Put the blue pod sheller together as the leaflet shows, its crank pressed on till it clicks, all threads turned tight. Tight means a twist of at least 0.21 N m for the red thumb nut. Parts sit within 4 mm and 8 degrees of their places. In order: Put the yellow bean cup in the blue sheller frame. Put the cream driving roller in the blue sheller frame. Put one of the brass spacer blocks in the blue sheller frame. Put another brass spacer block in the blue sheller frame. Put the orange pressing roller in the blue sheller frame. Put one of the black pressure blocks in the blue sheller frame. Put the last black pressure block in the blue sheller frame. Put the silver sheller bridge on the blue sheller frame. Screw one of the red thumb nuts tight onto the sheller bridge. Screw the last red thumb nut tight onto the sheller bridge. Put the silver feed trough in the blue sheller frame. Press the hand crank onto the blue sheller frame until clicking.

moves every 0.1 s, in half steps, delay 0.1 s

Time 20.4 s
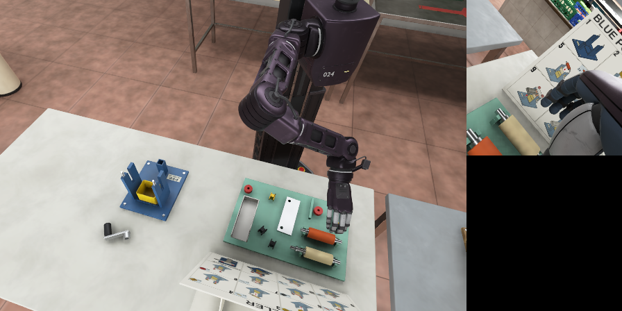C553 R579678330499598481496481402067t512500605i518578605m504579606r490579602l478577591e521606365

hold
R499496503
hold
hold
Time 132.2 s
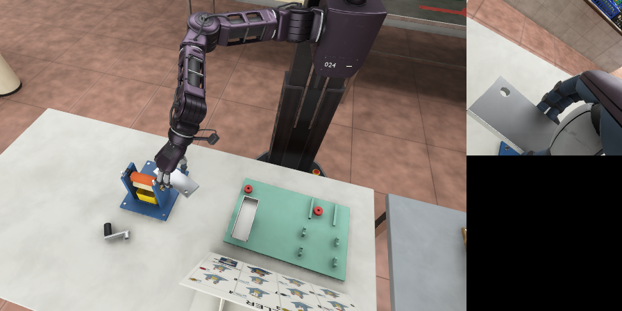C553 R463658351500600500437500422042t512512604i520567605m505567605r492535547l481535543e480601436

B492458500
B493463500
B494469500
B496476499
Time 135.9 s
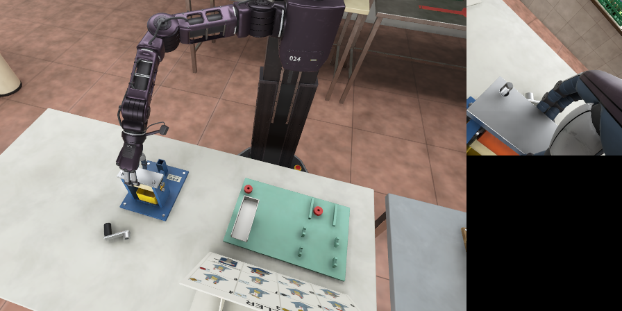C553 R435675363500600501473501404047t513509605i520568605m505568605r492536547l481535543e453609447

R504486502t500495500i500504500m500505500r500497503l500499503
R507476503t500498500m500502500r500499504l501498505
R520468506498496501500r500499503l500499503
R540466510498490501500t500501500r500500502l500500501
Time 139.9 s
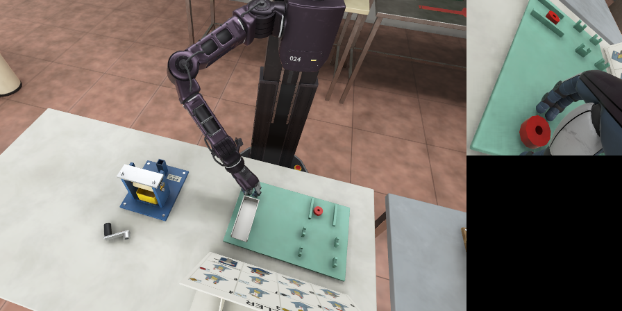C553 R520708371500600500581500442040t513513605i520566605m505566605r492534555l482533550e467624424

Rt499503500i500494500m500495501r500500501l500500501
R501496502t500509500i500489500m500488500
Rt500504499i500498499m500498499
R502500503t501512498i500495499m500495498r500500498l500500498
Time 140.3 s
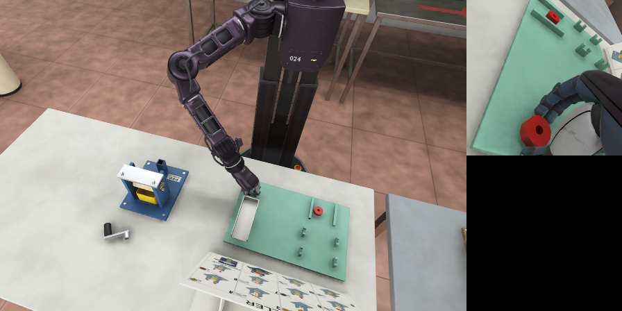C553 R520708371500600500581500442029t513518605i520560606m506560606r492534556l482533550e467624424

R504502502t501518495i499492498m499494497
Rt502521494i499488498m499490497r500500497
Ri498488497l501500498
R501498502t502520493i498487496m500491497r500500498
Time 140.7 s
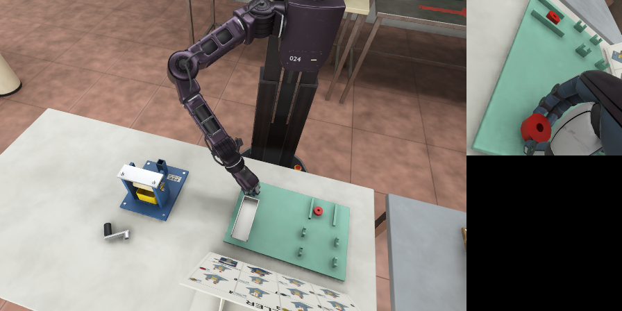C553 R520708371500600500581500442022t513524604i520559605m505557604r492534554l482533549e467624424

Rr500500498l501500498
Rr500500498l500500498
hold
R503498501i499488497r500500498l500500498
R501490502
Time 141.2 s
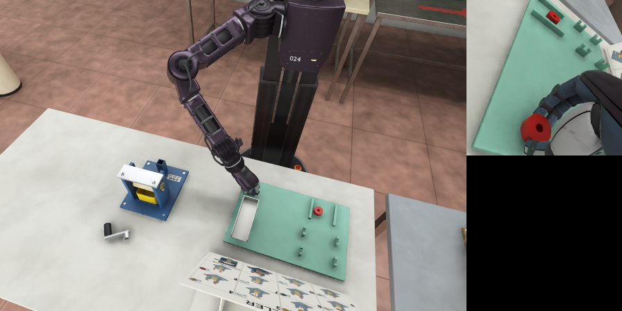C553 R519708371500600500581500442021t513524604i520558605m505556604r492534551l482533546e467624424

R498482501
R487474499498502497500r500501498l500501499
R473468496496506491500
R450462492494512483500
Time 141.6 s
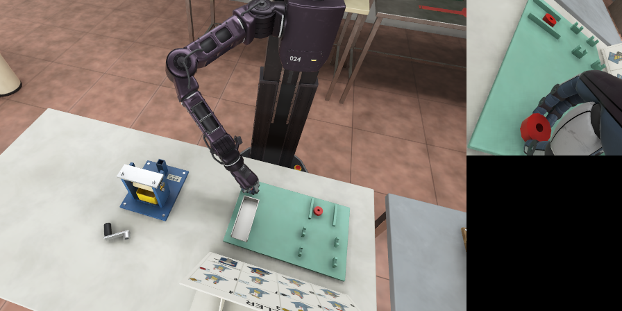C553 R518705370501600500581499441021t513524604i520558605m505557604r492534549l482533544e465622425

R426458488491516475500
R408452486492522469500i498487496r499501499l500501499
R399448484493528467500
R397444481496532472500e478496550
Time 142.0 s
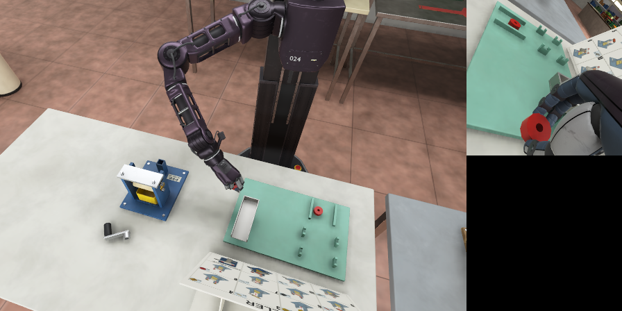C553 R504696368517598494572483433021t513524604i520558605m505557604r492535548l482534544e458626439

R397444481500532478500
R400444479507534488500
R400444479512534500500
R402442478515534512500
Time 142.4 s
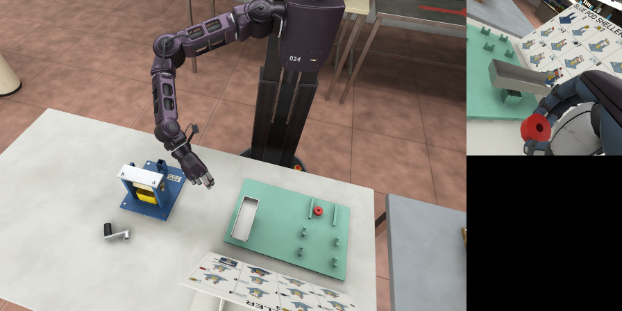C553 R482684364531594488551473418021t513524604i520558605m505556604r491535547l482535543e454624447

R405442478517532522500
R414448482517528527500
R423454483516524528500
R435460485512518526500e504470481
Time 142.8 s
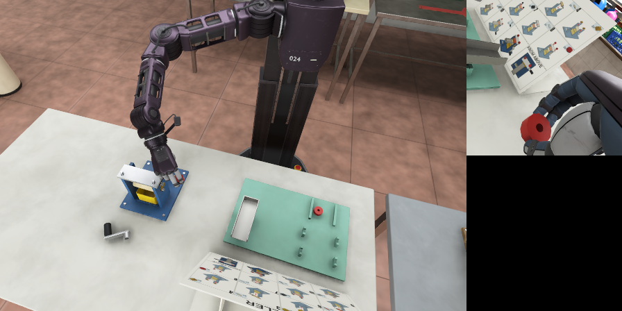C553 R461673359517598493533488406021t513524604i520558605m505556604r491535547l482535543e453616447

R448468486509512521500e507474481
R463478491506508513500
R473488496504504509500
R486500497
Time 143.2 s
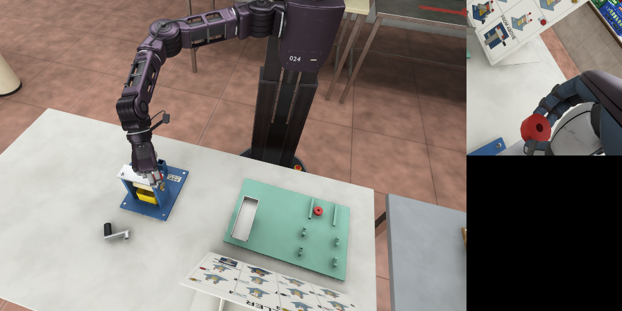C553 R449666357502600499524499403021t513524604i520558605m505556604r491535547l482535543e454611443

R494506499
R500506500
hold
hold
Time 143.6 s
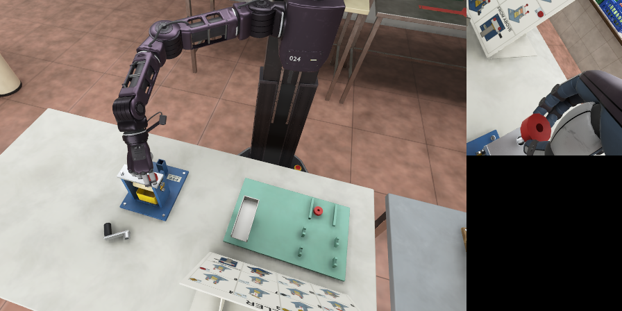C553 R446667356500600500523500403021t513524604i520558605m505556604r491535547l482535543e455611442

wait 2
R498500504499500498500
R497504507498500497500
R499516506498500497500
R502524503
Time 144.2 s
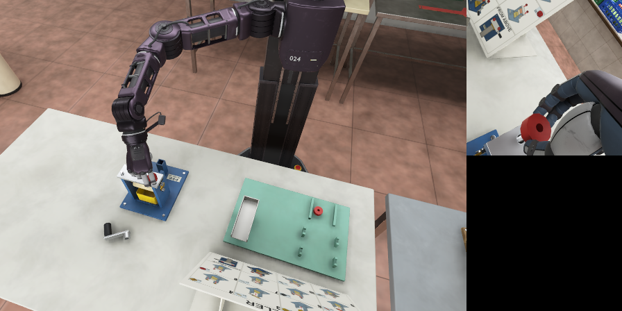C553 R446668357501600499523499403021t513524604i520558605m505556604r491535547l482535543e455612442

R503518501
hold
hold
R524502485t501515495i499490497m500494498r500501500
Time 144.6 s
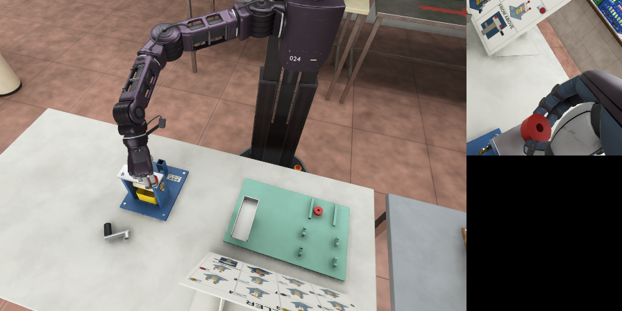C553 R445671357502600499523498403021t513524604i520558605m505556604r491535547l482535543e455613442

R542502468t500505499i500497500m500498500
R546500456t501501500i500503501m500502501r500499500
R535500447t505504500i501509502m500506501r500499500
R506502446498500501500t502506499i500509500m500508500
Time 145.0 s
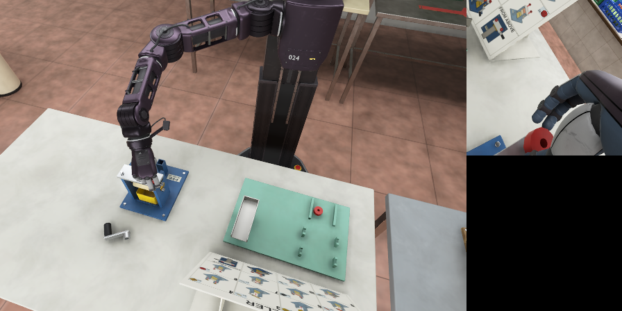C553 R450671354502600499523499403030t511512605i520554605m505554604r491536547l482535543e456613438

R478504459t497501499i500508500m500508500r500500503l500500502
R464502488m500506501r500499503l500499503
R464498511t499496500m500504501r500499506l501498505
R474496529
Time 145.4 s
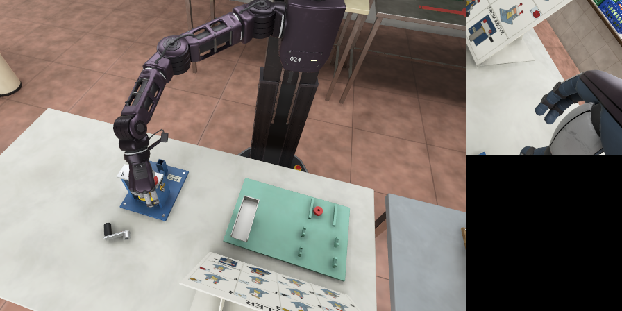C553 R448672345502600499523498403035t513517604i520565605m505563605r492535549l482535544e462616429

R487498542t499494501l500500502
R507498543t501492501r500500502l500500501
R527498538t502491501r500500502l500500501
R542498518t504493500e486486526
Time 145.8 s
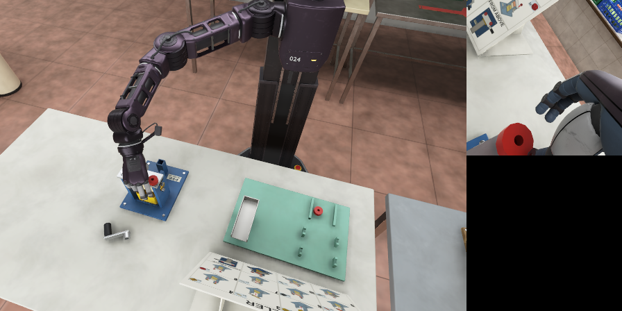C553 R444672351502600499523498403037t509516604i520565605m505565605r492534554l482533548e458615435

R547498496t506496500l500500501e498490504
R537498476t506500500l500500501e509498480
R521498463t506504500e519502464
R498498461t503508500
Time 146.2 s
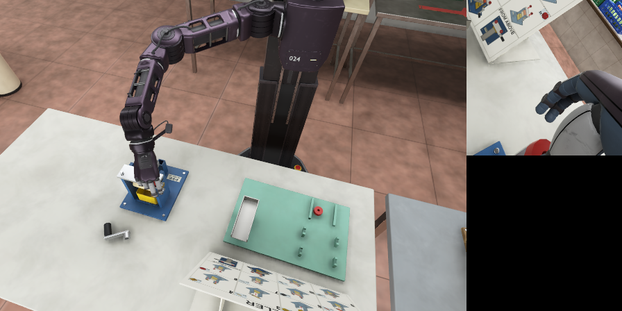C553 R451672352501600499523498403049t513504604i520565605m505565605r492534555l482533549e457614437

R479500468t499510500
R465500487t495510500
R458502508t494506500
R465502527t492502500
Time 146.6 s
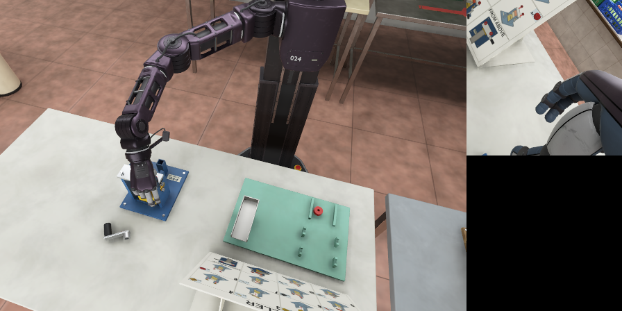C553 R449671345502600499523498403038t520515604i520566605m505565605r492534555l482533550e462615429

R479502542t492496501
R503500546t493492501
R526500540t498488501
R542498521t501489501
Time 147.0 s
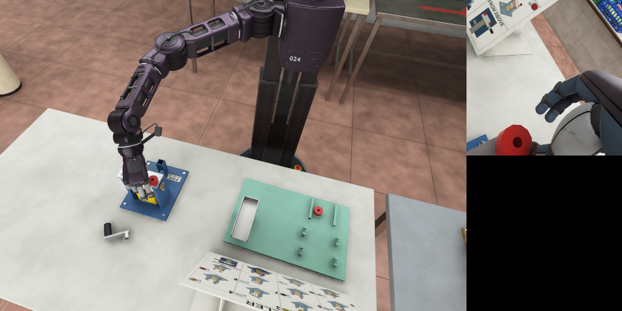C553 R444672351502600499523498403032t509521604i520565605m505565605r492534555l482533550e458615435

R547498498t506492501
R537498476t509497501
R523498461t509503501
R500500460t507509501
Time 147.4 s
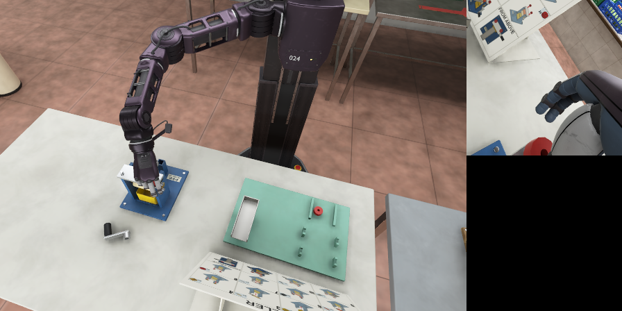C553 R451672352501600499523498403051t508502604i520566605m505565605r492534555l482533550e457614437

R480500465t502513500
R463500483t497514500
R456502505t492511499
R465502527t490505499
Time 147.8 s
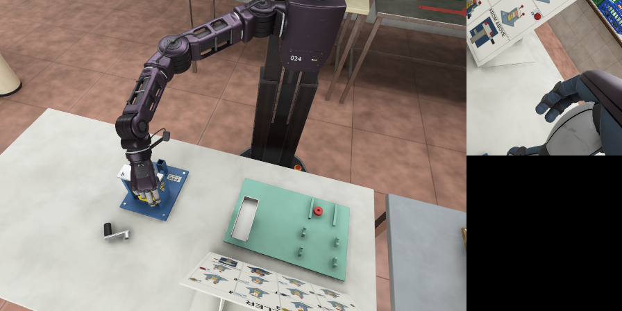C553 R449672345502600499523498403039t522514604i520566605m505565605r492534555l482533550e462616429

R482500542t491498500
R504500547t493493501
R525500539t498489502e474482545
R541498519t502488502e486484526
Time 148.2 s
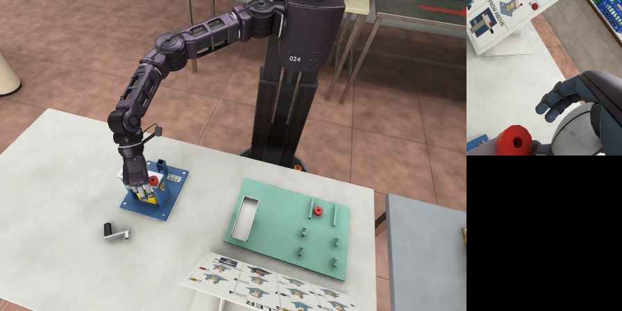C553 R444672351502600499523498403030t508523603i520566605m505565605r492534555l482533550e458616435

R548498500t507490501
R541498478t510496501
R524500463t511503501
R499500458t508508501
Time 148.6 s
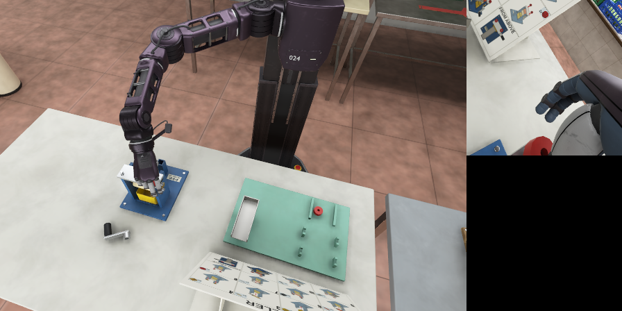C553 R451672352502600499523498403050t508503604i520566605m505565605r492534555l482533550e457614438

R479500464t503512500
R463500483t497513500
R457502507t495509500
R466502529t493503500
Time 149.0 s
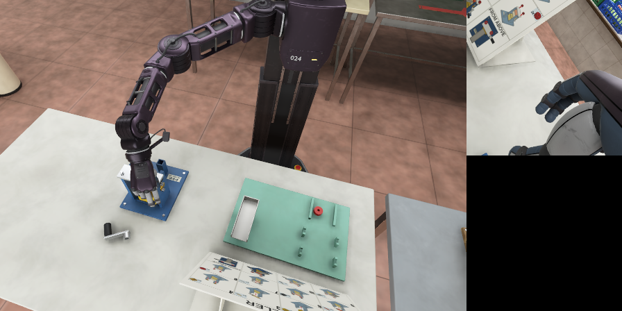C553 R449672345502600499523498403039t522514604i520566605m505565605r492534555l482533550e462616429

R482500542t491497500
R503500546t492491501
R524500541t496485502
R541500523t501485502
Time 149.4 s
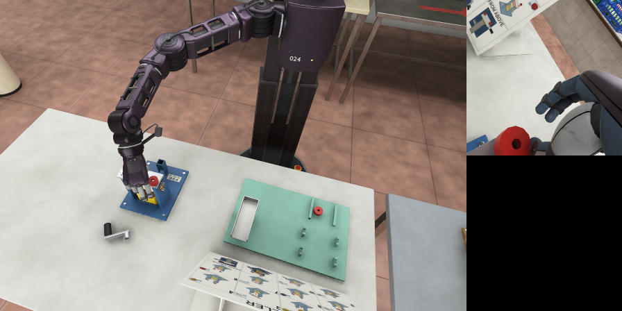C553 R444672351502600499523498403028t509525603i520566605m505565605r492534555l482533550e458615435

R549500502t507487501
R540498477t510494501
R523498461t510501500
R500500460t507507500
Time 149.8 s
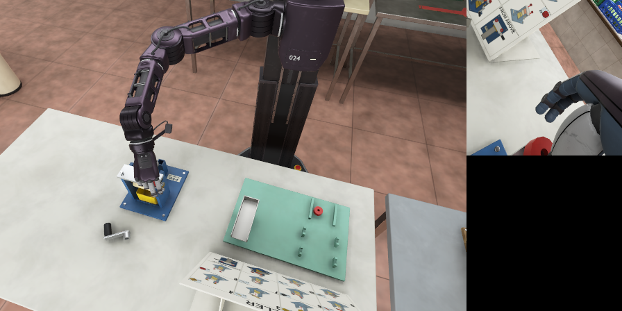C553 R451672352501600499523498403050t509503604i520566605m505565605r492534555l482533550e457615438

R480500465t502511500
R466500484t496513500
R456500502t494514500
R456502524t489511500
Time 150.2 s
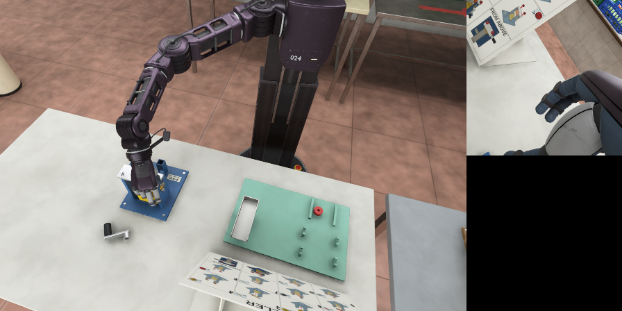C553 R449672346502600499523498403046t527507604i520566605m505565605r492534555l482533550e462617429

R465504542t484505501e476488537
R483504554t479499502e465482561
R500506559t477489504
R504504547t479477505
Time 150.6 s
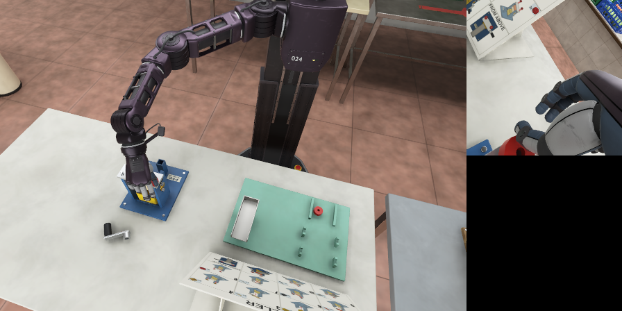C553 R446672350502600498523498403019t528534599i520566605m505565605r492534555l482533550e458615435

Rt477467506
Rt477459506
Rt477452504
Rt478447502
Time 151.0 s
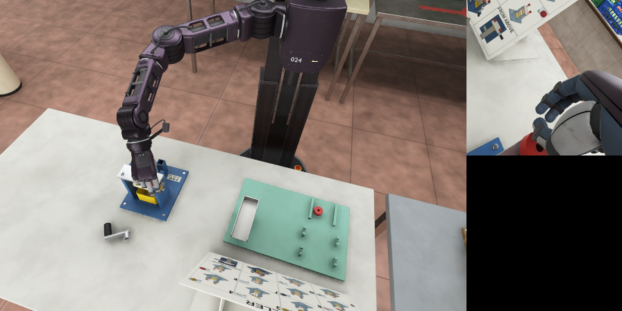C553 R449672353502600498524498403010t516543597i520566605m505565605r492534555l482533550e455614440

R485504514t480444500
R502506482t480446499
R519508459t482448497
R519512485
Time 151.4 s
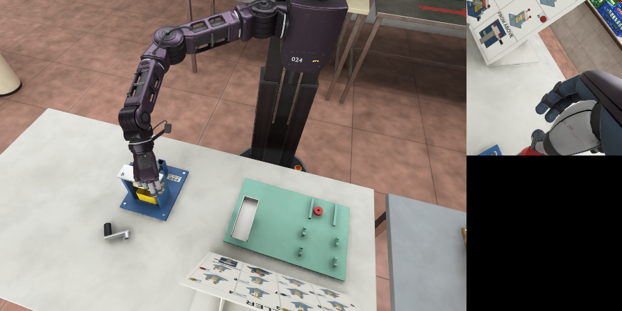C553 R451671351502600498524497403023t510530603i520566605m505565605r492534555l482533550e457614437

R508512528t490468493
R488508555t496475495
R469508563t502474497
R451508553t503473498
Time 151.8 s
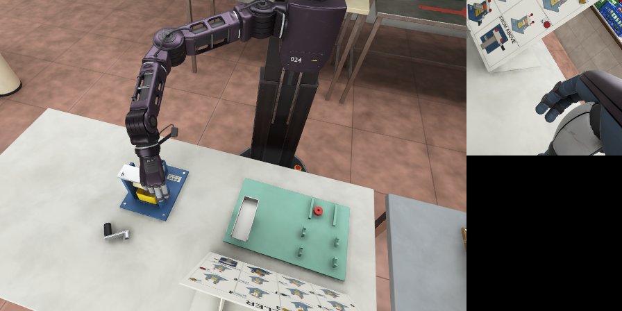C553 R455671350502600498524498403033t500520603i520566605m505565605r492534555l482533550e457614438

R452500526t504494498
R476500504t510514502
Rt509517503
Rt506514502
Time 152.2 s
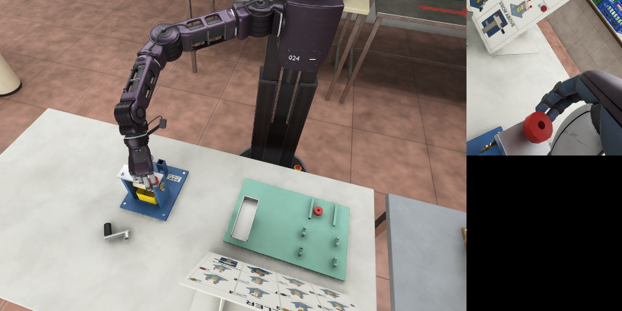C553 R445673357502600498523498403054t507499603i520566605m505565605r492534555l482533550e455614442

hold
hold
R504498500
R522500486
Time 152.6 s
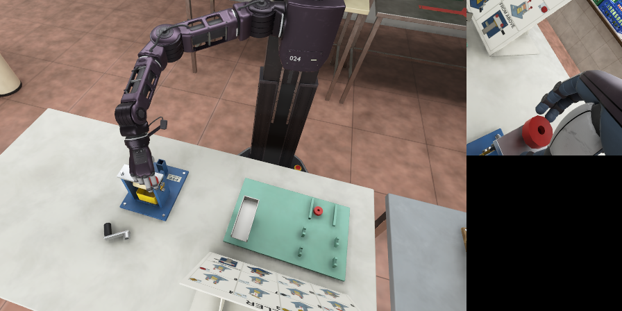C553 R446672357502600499523498403041t512512605i520566605m505565605r492534555l482533550e455614442

R536500472
R534500461
R519498459
R497498462t499507500
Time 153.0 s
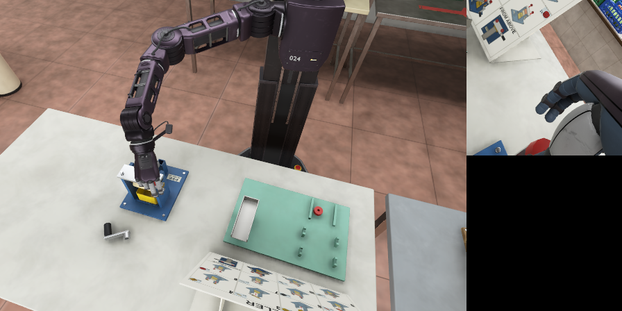C553 R451673352502600499523498403046t513507605i520566605m505565605r492534555l482533550e457615437

R478498466t497509499
R463500483t493512499
R456502502t491510499
R464504528t490503499e489494516
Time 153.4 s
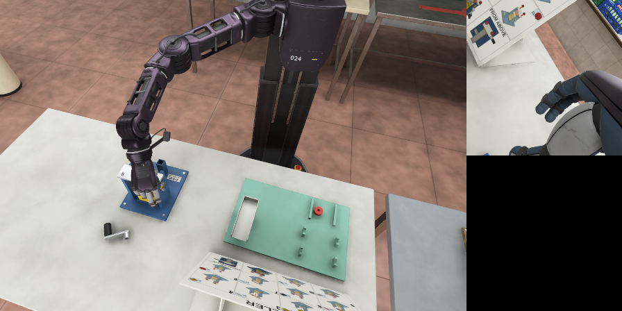C553 R449672345502600499523498403037t519516604i520566605m505565605r492534555l482533550e462617429

R482500542t493498500e476488540
R506498546t495494501
R527496535t498493501
R540498514t501494501
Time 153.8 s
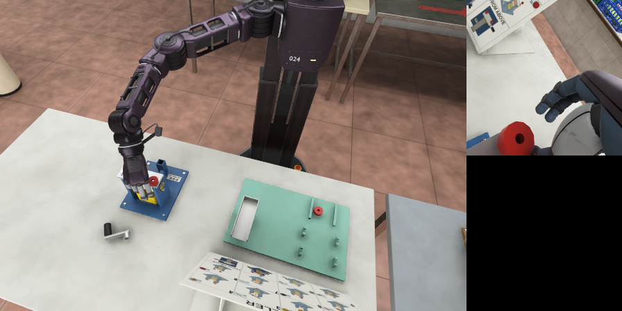C553 R444673352502600499523498403034t507519603i520566605m505565605r492534555l482533550e458615436

R544498495t506494501
R541498478t512496502
R530496466t519500503
R511496462t524507503
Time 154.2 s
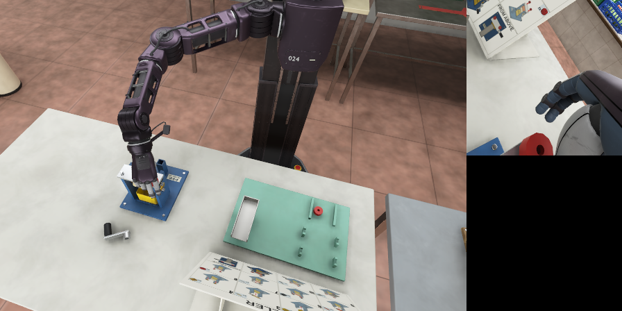C553 R449673352501600499523498403048t494505601i520566605m505565605r492534555l482533550e457614438

R497496462t525515503
R487498473t525521501
R481498486t521526500
R483500506t517529498
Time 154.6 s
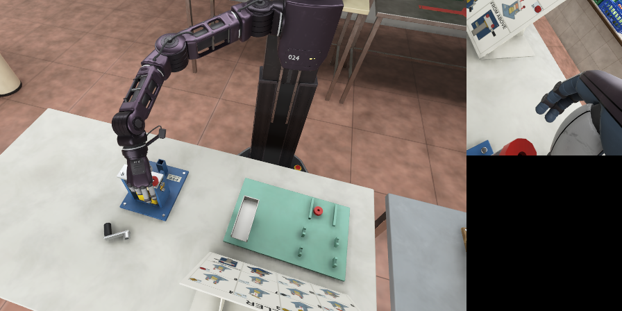C553 R446673348501600499523499403057t509496604i520566605m505565605r492534555l482533550e461616431

R491500527t513528497
R511496543t511522496
R529496548
R532494534t511508498
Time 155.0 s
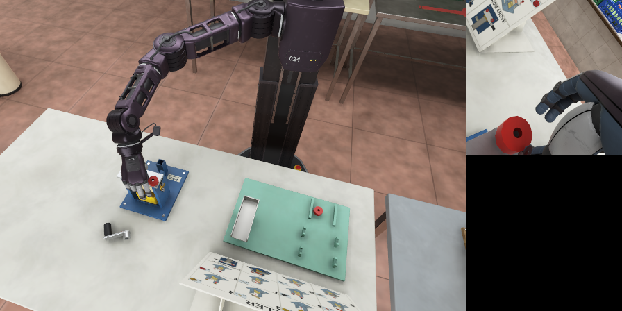C553 R442673352501600499524498403032t514521603i520566605m505565605r492534555l482533550e458616436

Rt514501500
Rt514498500
Rt509498500
R503500498t500495501
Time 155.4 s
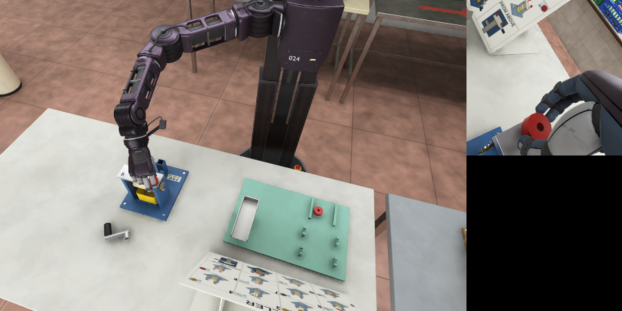C553 R446672357501600499524498403029t523524603i520566605m505565605r492534555l482533550e455615442

R506502501t491490502
R512500504t488491502
R505496504
R494496502t495497500
